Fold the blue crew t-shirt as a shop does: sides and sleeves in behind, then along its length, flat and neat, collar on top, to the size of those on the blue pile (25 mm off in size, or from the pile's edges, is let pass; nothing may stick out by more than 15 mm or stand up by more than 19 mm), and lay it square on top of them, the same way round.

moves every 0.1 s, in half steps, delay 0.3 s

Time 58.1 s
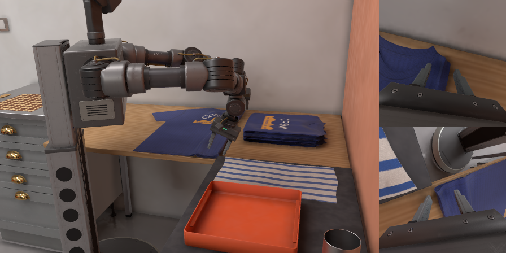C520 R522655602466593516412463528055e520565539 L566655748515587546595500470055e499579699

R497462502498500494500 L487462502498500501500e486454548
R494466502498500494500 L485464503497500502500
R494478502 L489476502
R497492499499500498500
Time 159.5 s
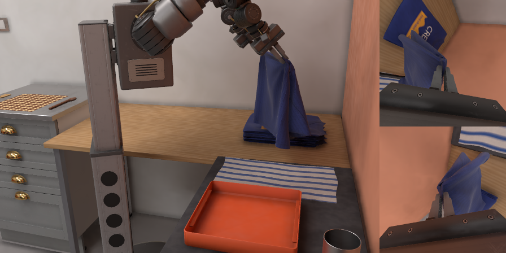C520 R585565589566574512427567486006e549475535 L575564642566574512573433514007e524476681

hold
hold
R501500498
R503500499
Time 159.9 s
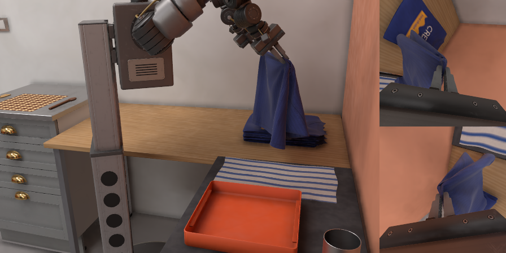C520 R585565589566574512427567486006e550475535 L575564642566574512573433514007e524476681

hold
hold
L500500500
hold
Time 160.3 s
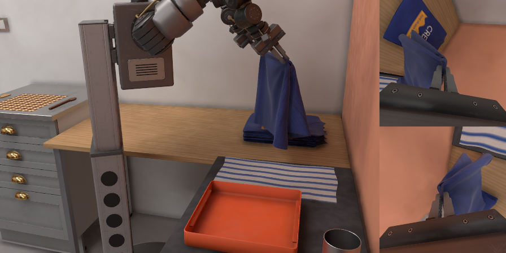C520 R585565589566574512427567486006e550475535 L575564642566574512573433514007e524476681

hold
B500500504
B500500512
B500500522
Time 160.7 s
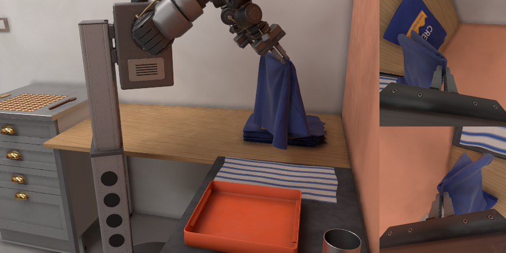C520 R585565589566574512427567486006e550475534 L575565642566574512573433514007e524476681

L499500504 B500500532
R498500506 L498500506 B500500541
B500500549
R498498504 B500500556
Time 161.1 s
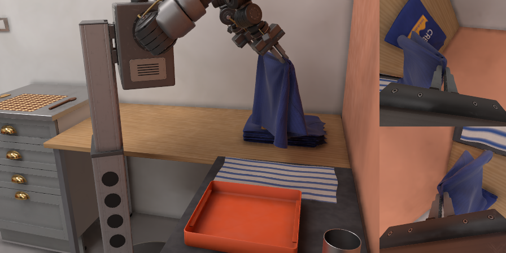C520 R585565595565574515428567483006e552475538 L573565647565574515573433517007e521476683

L497498501 B500500563
L497498501 B500500570
B500500574
B500500579
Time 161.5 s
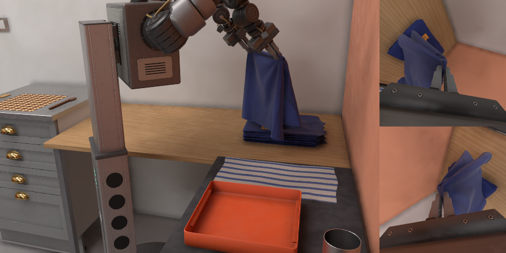C520 R583565620562574526431567471006e560475559 L562565669561574526569433529007e503476696

R498500503500498500500 B500500582
B500500584
B500500583
B500500583
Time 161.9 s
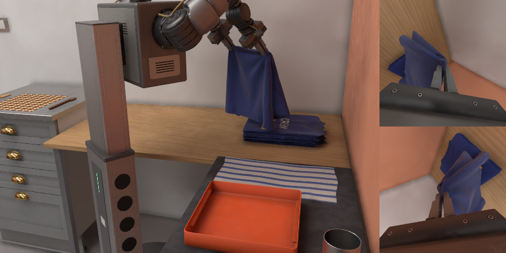C520 R575565647555574538439567458006e564475579 L544565691555574538562433542007e485476705

B500500582
L497498499500498500500 B500500581
R499498498 B500500576
B500500572
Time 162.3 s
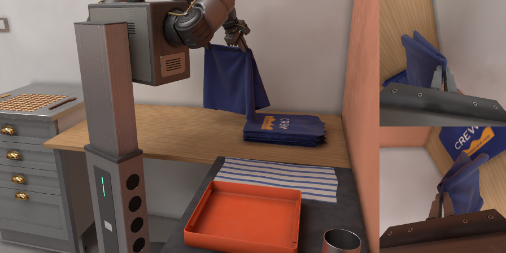C520 R558565678544574550451567444006e564475608 L517565713544574550549433556007e456476712

L501500497 B500500565
B500500560
B500500552
R503500497 B500500544
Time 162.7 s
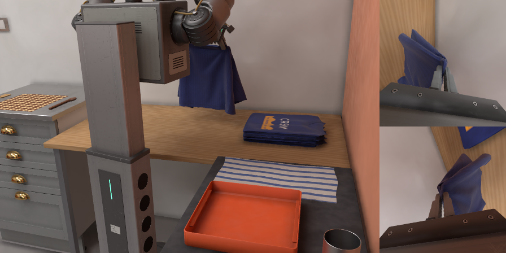C520 R536565701532574559464567435006e558475635 L489565726532574559536433565007e430476711

L502498500 B500500535
B500500526
R502498498 L504498497 B500500517
R504498497500502500500
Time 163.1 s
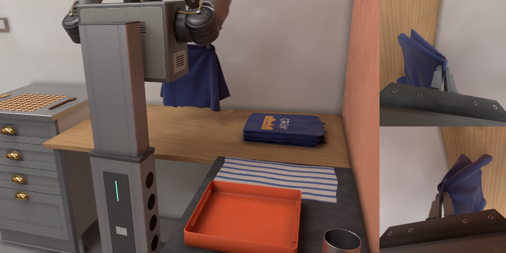C520 R520565713523574563474567430006e550475653 L469565731523574563526433570007e411476708

L504500497 B508500501
B519500499
R503502504 L503502506 B527500500
B523500500
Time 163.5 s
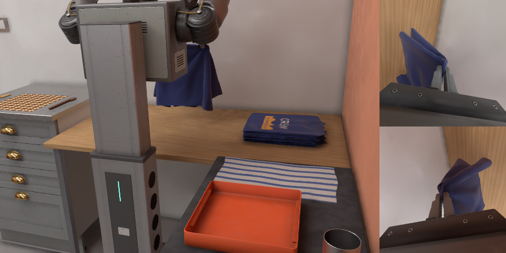C520 R515564716521574564477567429006e546475659 L464564732520574564523433571007e406476706

hold
hold
hold
L494488475504502499500
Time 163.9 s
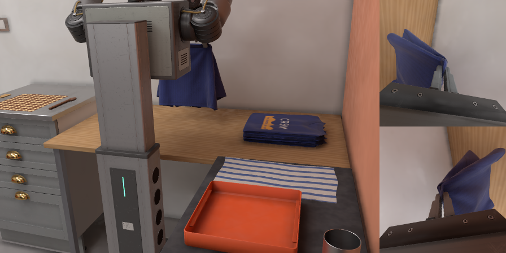C520 R519566726521575563477566429006e549475667 L468566743520575563523434571007e408476714

hold
R503504508500500500500
hold
hold
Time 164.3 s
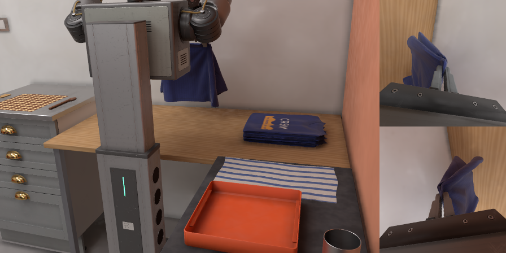C520 R517563722521574564477567430006e549475667 L466563738521574564523432570007e408476714

hold
hold
hold
E498500
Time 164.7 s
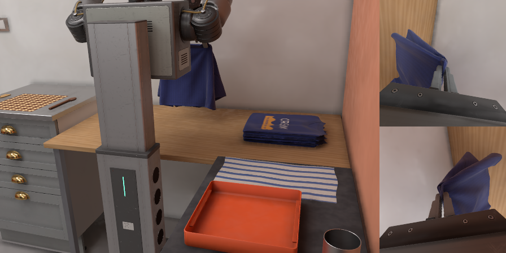C520 R518566726521575563477567429006e549475667 L467565742520575563523433571007e408477715

L501504506 E482502
E459505
E442507
R499498496 E446507
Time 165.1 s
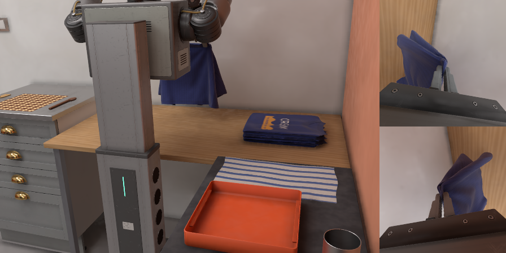C520 R518565724521574564477567429006e549475667 L467564740521574564523433570007e408476714

hold
hold
hold
hold
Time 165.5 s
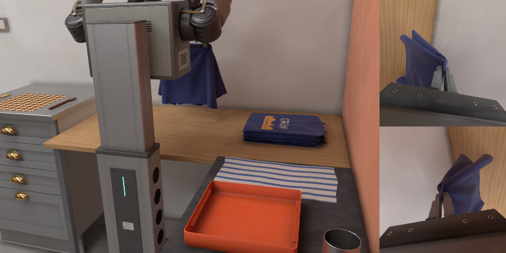C520 R518565724521574564477567429006e549475667 L467565741521574564523433570007e408477715

hold
hold
hold
hold
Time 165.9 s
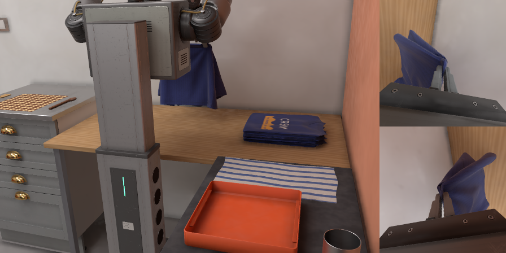C520 R518565725521574564477567429006e549475667 L467565741521574564523433571007e408477715

hold
hold
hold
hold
